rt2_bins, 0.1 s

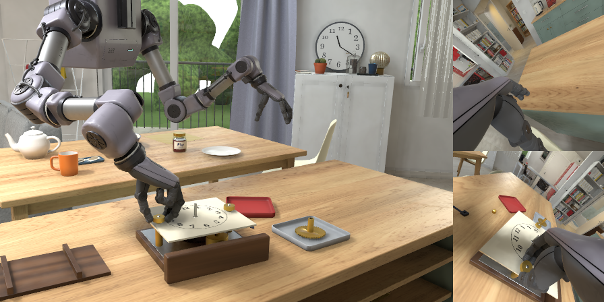R 486 -559 943, 0 0 -100, 72 69 -1, 20, tips 15 29 124, 22 64 125, 5 65 125, -12 43 56, -28 40 51. L 550 280 1026, 0 0 -100, -100 0 0, 96, tips 15 12 123, 26 -105 124, 5 -106 125, -16 -106 122, -40 -102 103. Base. Camera 889 -1375 1301, -29 93 -23, 95 30 2

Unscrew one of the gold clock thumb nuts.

0 128 128 128 128 129 93 197 128 126 128 128 129 128 128 130 128 128 128 128 128 128 128 128 128 128 128 128 128 0 128 128 128 128 128 128 128 128 128 128 128 128 128 128 128 128 128 128
